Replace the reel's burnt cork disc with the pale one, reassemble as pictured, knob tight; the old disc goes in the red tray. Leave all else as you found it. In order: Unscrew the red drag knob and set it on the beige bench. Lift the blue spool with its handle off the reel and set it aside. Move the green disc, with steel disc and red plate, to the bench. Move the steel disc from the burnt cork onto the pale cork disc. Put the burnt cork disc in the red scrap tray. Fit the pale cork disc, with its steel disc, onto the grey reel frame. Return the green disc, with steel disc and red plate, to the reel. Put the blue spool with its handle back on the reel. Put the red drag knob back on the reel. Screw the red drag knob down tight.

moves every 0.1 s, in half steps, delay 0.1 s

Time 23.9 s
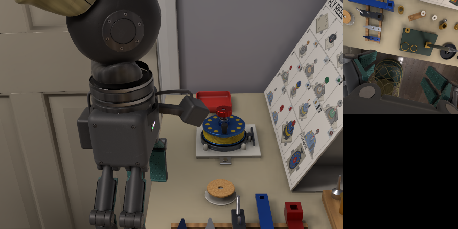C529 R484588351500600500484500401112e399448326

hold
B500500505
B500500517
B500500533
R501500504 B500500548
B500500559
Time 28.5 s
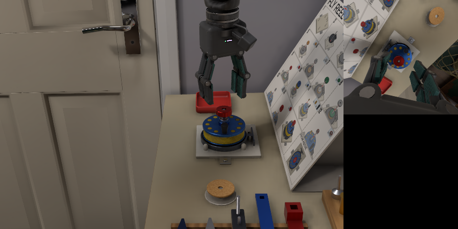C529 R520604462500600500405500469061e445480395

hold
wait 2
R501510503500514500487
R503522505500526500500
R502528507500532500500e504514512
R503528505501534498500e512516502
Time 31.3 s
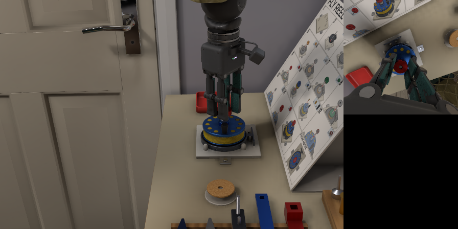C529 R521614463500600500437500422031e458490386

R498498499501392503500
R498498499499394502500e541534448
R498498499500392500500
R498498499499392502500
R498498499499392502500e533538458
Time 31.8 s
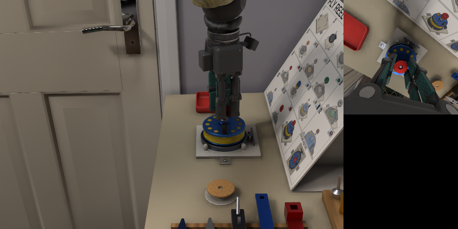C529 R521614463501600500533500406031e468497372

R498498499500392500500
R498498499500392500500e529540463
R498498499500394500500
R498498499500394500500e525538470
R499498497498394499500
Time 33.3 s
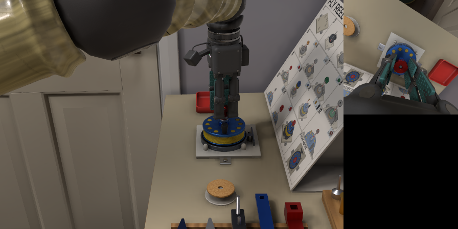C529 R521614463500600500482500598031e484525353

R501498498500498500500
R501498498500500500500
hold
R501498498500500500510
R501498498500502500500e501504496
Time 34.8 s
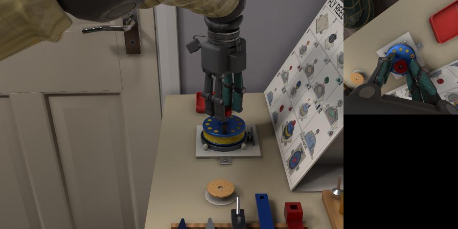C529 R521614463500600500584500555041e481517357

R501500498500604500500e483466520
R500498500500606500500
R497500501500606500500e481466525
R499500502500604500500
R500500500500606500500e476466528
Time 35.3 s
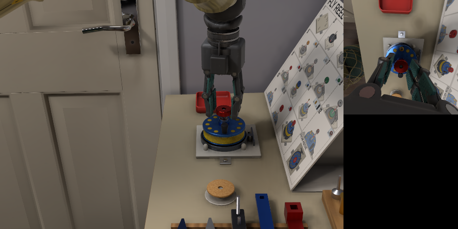C529 R521614463500600500591500459041e476507363

R500498500500606500500
R500498500500606500500e473466531
R497498501500606500500
R499498502500606500500
R500498500500606500500e468470540
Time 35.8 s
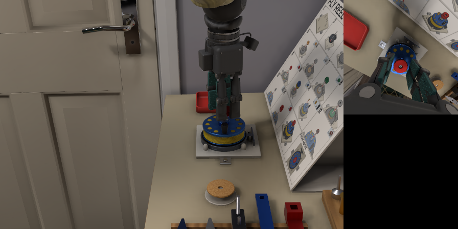C529 R521614463500600500515500401041e468498372

R500500500500606500500
R500500500502606501500
R500498500500606500500e463474547
R498498499500606500500
R498500499500606500500
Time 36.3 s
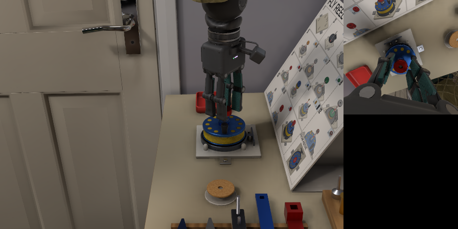C529 R521614463500600500424500435041e459490384

R500500500500606500500e459484552
R499500502500602500500
R500498500500578500500
R500498500500552500500
R500500500500530500500
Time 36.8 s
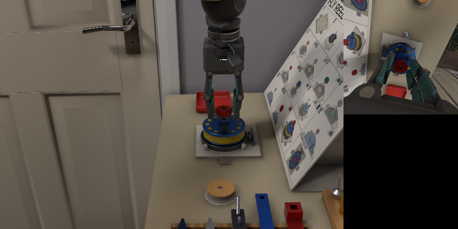C529 R521614463500600500401500515041e448486397

R499500502500514500485e496500505
hold
R498500499498496499500
R498500499498480499500
R498500499500462500500
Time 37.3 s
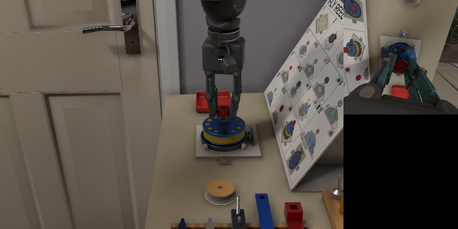C529 R521614464500600500403500522031e447486399

R498500499500434500500e530506462
R498500499500408500492
R498500499500398500500
R498500499500398500500e544518445
R498500499499398502500
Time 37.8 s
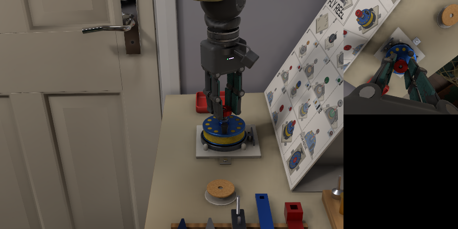C529 R521614464501600500413500451031e454488390

R498500499501398503500
R498500499501398503500e541528448
R498500499499398502500
R498500499500398500500e537534453
R498500499500400500500
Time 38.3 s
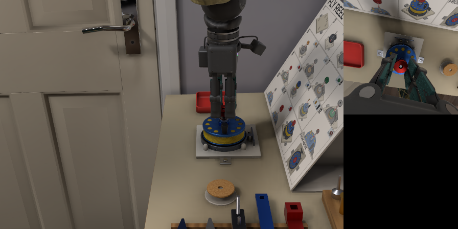C529 R521614463501600500491500400031e464494377

R500500500499398502500
R500500500499398502500e532536462
R500500500500398500500
R500500500500400500500e528538467
R498500499498398499500
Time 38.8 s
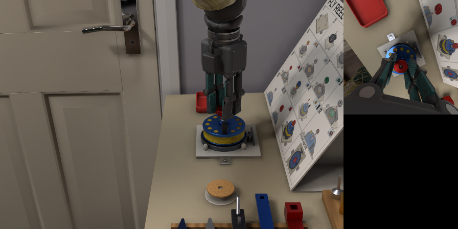C529 R521614463500600500583500444031e474505364

R498500499500400500500e522534472
R498500499500400500500
R498500499500398500500e518534477
R498500499500396500500
R498500499500398500500e516534478
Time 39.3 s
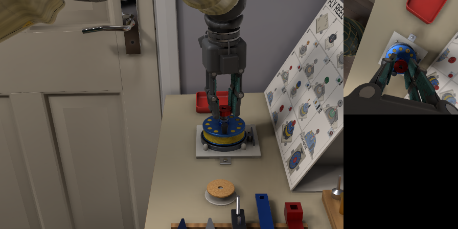C529 R521614463500600500593500536031e480514358

R498500499500400500500
R498500499500400500500e515532482
R498500499501400498500
R498500499500398500500e512532483
R498500499500396500500
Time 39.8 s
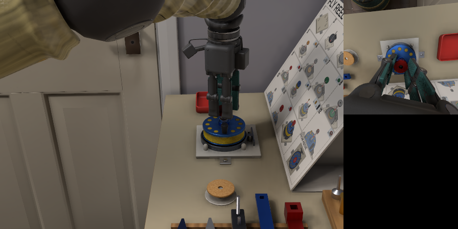C529 R521614463500600500534500594031e483521355

R498500499500404500500e510528489
R498500499500440500500
hold
R499500497500496500500
hold
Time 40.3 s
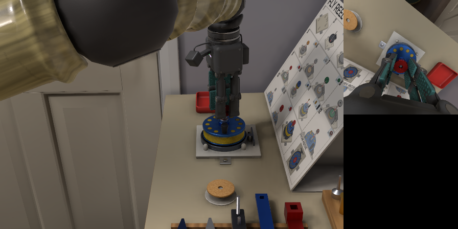C529 R521614463500600500479500598031e485526352

hold
R500500500500500500500
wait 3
R498500499500502500510
R498500499500508500500
R498500499500520500500
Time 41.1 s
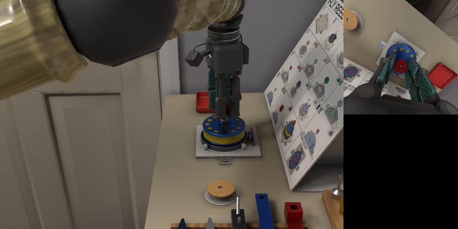C529 R521614463500600500479500598041e485526352

R499500502500538500500
R499498502500568500500e494486504
R500498500500592500500
R498500499500604500500e490472511
R499498502500606500500
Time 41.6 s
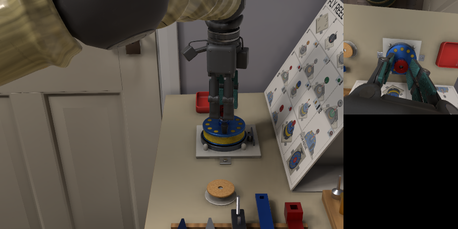C529 R521614463500600500537500593041e483523354

R499498502500606500500e487470515
R500498500500604500500
R500500500500604500500
R499498502502606501500e484466518
R499498502500606500500
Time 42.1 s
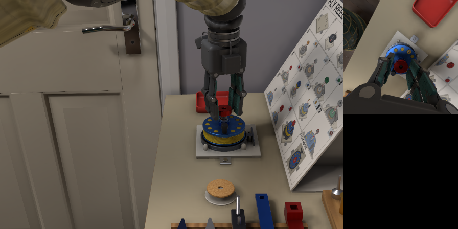C529 R521614464500600500598500518041e479514359

R501500498500606500500e482468523
R500498500500606500500
R498498499500604500500e477466526
R497498501500606500500
R500500500500608500500e474466533
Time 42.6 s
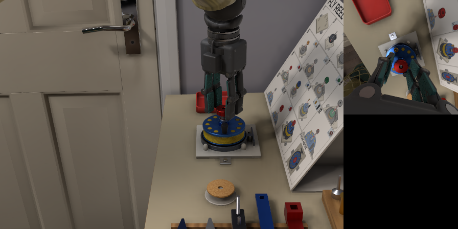C529 R521614463500600500568500427041e474504365

R500498500500604500500
R500500500500606500500
R498500499500606500500e468468540
R499498502500604500500
R500498500500606500500e466472544
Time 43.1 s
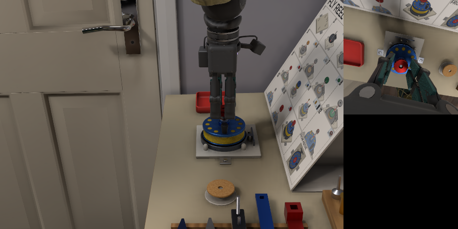C529 R521614463500600500474500403041e465495375

R500498500500606500500
R500500500500606500500
R500500500500606500500e460480550
R499498502500604500500
R498498499500600500500
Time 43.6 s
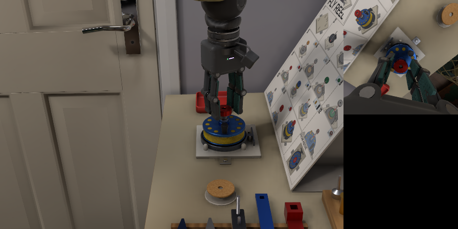C529 R521614464500600500405500470041e455488389

R498500499500578500500e470490538
R500500500500552500500
R500500500500528500500
R500500500500514500485
hold
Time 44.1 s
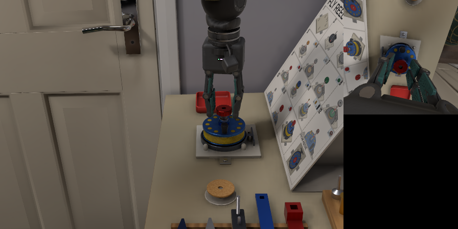C529 R521614463500600500403500524040e448486398

R500500500500496500500
R497500501500480500500
R497500501500462500491
R498500499500434500500e528508461
R498500499500410500500
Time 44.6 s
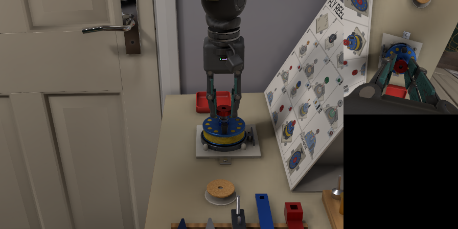C529 R521614463500600500400500505031e449486396

R498500499500400500500e541516446
R497500501500396500500
R497500501500398500500
R497500501502398501500e541526446
R497500501501398503500
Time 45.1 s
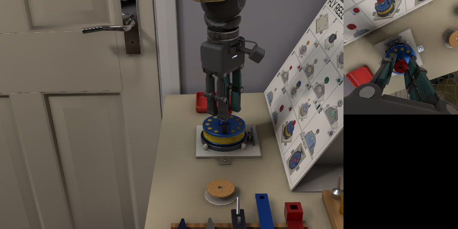C529 R521614463501600499437500422031e459490384

R498500499499398502500e540532450
R497500501500396500500
R497500501500396500500
R498500499499398502500e532536460
R498500499499398502500
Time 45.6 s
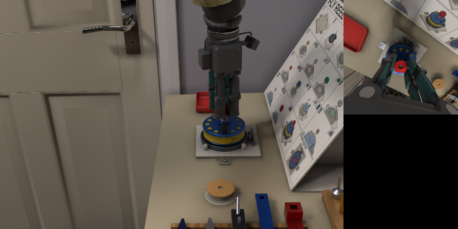C529 R521614463501600500529500404031e468498372

R498500499500396500500e531540464
R498500499500398500500
R500500500500398500500e525538470
R498500499500398500500
R498500499500398500500e520534477
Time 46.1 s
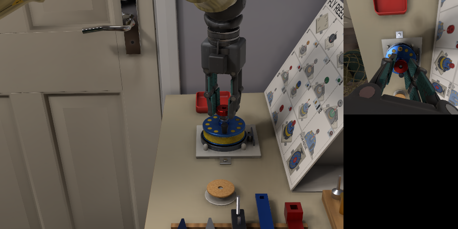C529 R521614463500600500595500469031e476507362

R500500500498396499500e520538477
R500500500500398500500
R500500500500400500500e517534480
R500500500500398500500
R500500500500398500500e514532484
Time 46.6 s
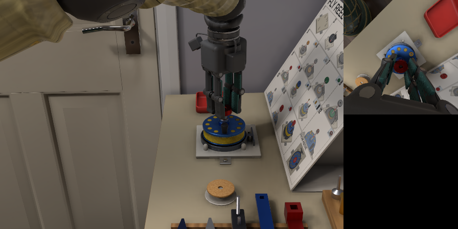C529 R521614463500600500580500560031e481517357

R500500500500398500500
R500500500500398500500e511530487
R500500500500398500500
R500500500500404500500e510528489
R500500500500442500500
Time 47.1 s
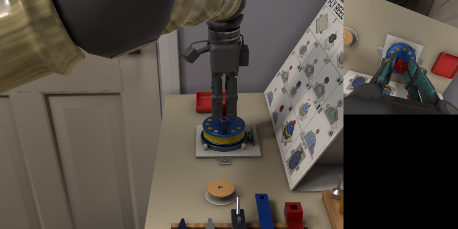C529 R521614464500600500496500600031e484524353

R500500500500480500500
hold
hold
R500500500500502500510
R500500500500504500500
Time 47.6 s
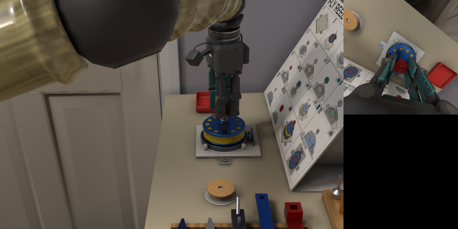C529 R521614463500600500479500598031e485527352

R498500499500518500500
R498500499500538500500
R499498502500568500500e494484506
R499498502500594500500
R500498500500604500500e490472511
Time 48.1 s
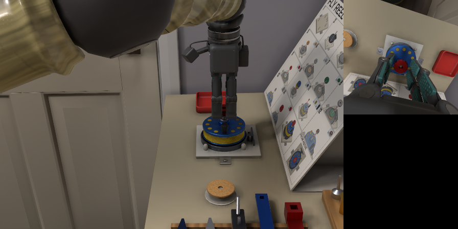C529 R521614464500600500518500598041e484524353

R500498500500606500500
R498500499500604500500e487470515
R499500502500604500500
R500498500500606500500e486470516
R499498502500606500500
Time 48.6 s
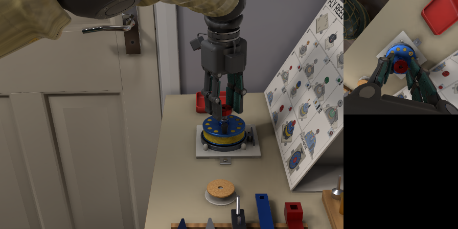C529 R521614464500600500593500537041e480516357

R498500499500606500500e482466521
R500498500500606500500
R500498500500606500500e479466525
R499498502500606500500
R497500501502604501500e476466528
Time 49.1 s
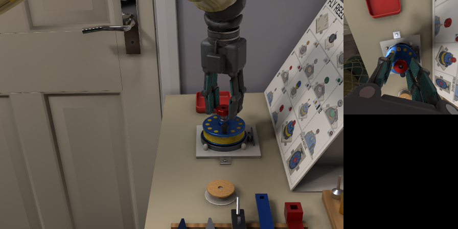C529 R521614463500600500581500442041e475507363

R498498499500606500500
R500498500500606500500e472466533
R499498502500606500500
R498500499500604500500
R500498500500604500500e468470540
